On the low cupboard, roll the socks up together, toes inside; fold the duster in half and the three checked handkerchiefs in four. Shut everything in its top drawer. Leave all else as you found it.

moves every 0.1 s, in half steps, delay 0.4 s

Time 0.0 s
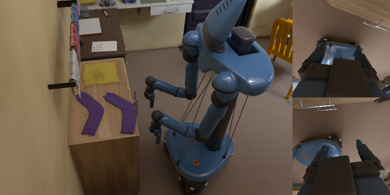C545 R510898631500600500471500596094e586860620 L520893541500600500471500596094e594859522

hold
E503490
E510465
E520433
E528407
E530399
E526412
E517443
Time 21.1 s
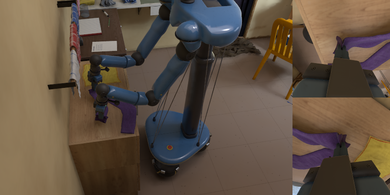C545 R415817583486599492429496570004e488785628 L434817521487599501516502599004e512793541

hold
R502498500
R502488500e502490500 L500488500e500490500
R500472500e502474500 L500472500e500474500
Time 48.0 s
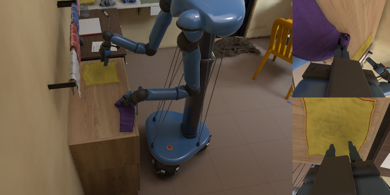C545 R424815652480598493450496586045e510787658 L463828565445572542443430543006e574789557

hold
hold
hold
hold
L498498502
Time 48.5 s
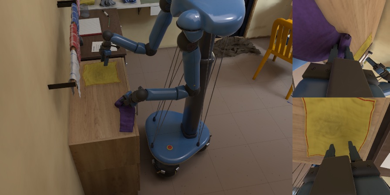C545 R424815652480598493450496586045e510787658 L463828565445572542443430543025e573789557

L495494503
L493492505
L493492505
L500492502
L505490497
L512486492
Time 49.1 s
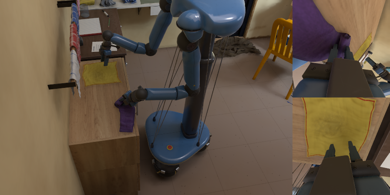C545 R424815652480598493450496586045e510787658 L463828565445572542443430543026e573789557

L514480488
L517476485
L519476487498502498519
L509486494492502488500
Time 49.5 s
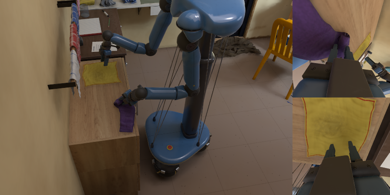C545 R424815652480598493450496586045e510787658 L462826565445572542443430543026e573789556

L498498502484500479500
L491504506481500474500
L491504506479500474500
L493502507479500474500
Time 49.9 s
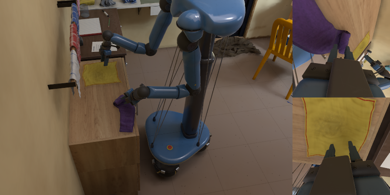C545 R424815652480598493450496586045e510787658 L466821562445572542443431544026e575788558

L495500507481500474500
L493500505480500476500
L491500504480500478500
L491500504479500480500
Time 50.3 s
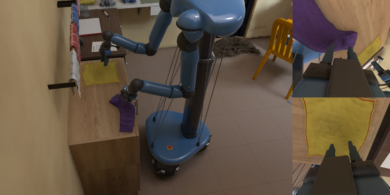C545 R423815652480598493450496586045e510787658 L464821563462588529431452554045e565790554

L493500505481500480500
L493498507481498480500
L493498505483498483500
L495498503490500490500
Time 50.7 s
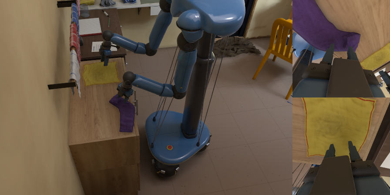C545 R424815652480598493450496586045e510787658 L463821564477596517424471559045e552790553

hold
hold
L500500498500500500500
L495500503500500498495
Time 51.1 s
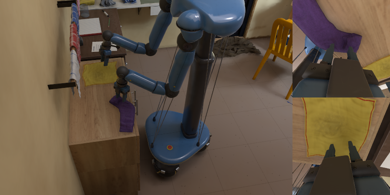C545 R424815652480598493450496586045e510787658 L461821566491600502421491560045e542789555

L476500518497500495500
L455502534494500491500
L450504539494500487500
L455504534494500489500
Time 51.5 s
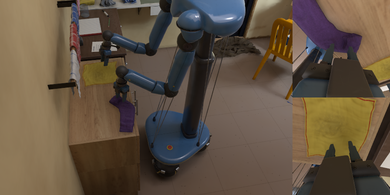C545 R424815652480598493450496586045e510787658 L461821566492600501421493561045e540789555

L465506526496500491500
L474506519496500491500
L485508513496498491500
L493512507495498493500
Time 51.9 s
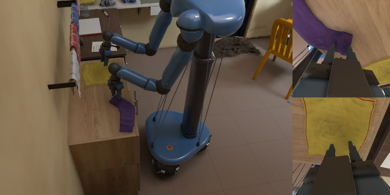C545 R423815653480598493450496586045e510787658 L452822573501600497421502561040e529786558

L497522504497500493500
L500528502499500494500
L502528500
L502522498
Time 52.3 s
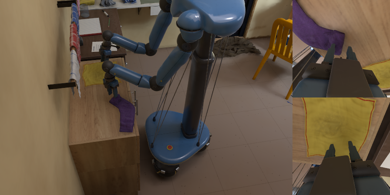C545 R424815652480598493450496586045e510787658 L447824576508599493421511560040e519782562

L502518498
L500512500
L500506500
hold
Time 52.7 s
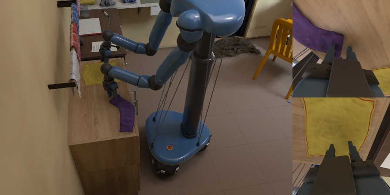C545 R424815652480598493450496586045e510787658 L447830577511599492421514560040e517781563

L500502500500500500493
hold
hold
hold
L502502500500500500492
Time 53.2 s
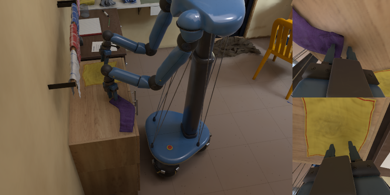C545 R424815653480598493450496586045e510787658 L447832577511599492421514560040e517781562

L502502498498500498500
L505504497496500497490
L507504495497500495500
L507502495495502493492
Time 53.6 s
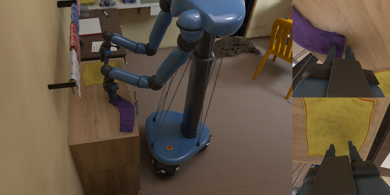C545 R424815652480598493450496586045e510787658 L447832577512599492421514560027e517781563

L509502494494500491492
L507504493494500491500
L507504495
L507502495
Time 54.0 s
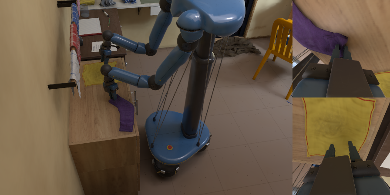C545 R424815653480598493450496586045e510787658 L448831576515598489422518559010e517781563

hold
hold
hold
hold
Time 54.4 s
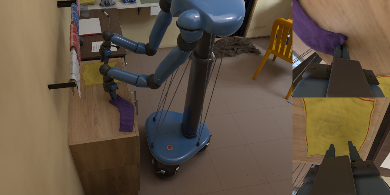C545 R424815653480598493450496586045e510787658 L449831575519597486423524559007e515780564

hold
L505496497506500509500
L507490495515500519500
L509486496518500524500
L509482494516502523495
L507482493516502523500
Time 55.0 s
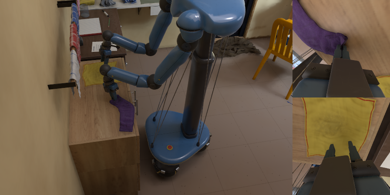C545 R424815653480598493450496586045e510787658 L449831575519597486423524559007e515780563

L505484495518502522500
L507482495518504522500
L507480493518504522500
L508478491518504522500
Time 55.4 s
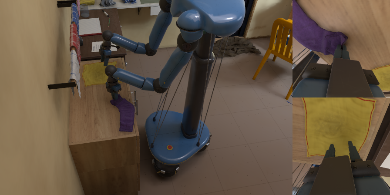C545 R424815652480598493450496586045e510787658 L451829574505600496421507561006e526785559

L510480492518504522500
L510484492516506521500
L510488490516506521500
L510492488517506519500
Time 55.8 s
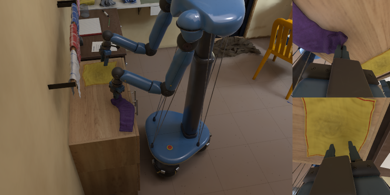C545 R423815653480598493450496586045e510787658 L452824572486598511424482562006e537788556

L513498486517508517500
L515500485517508517500
L517502483517508517500
L517504483517510516500
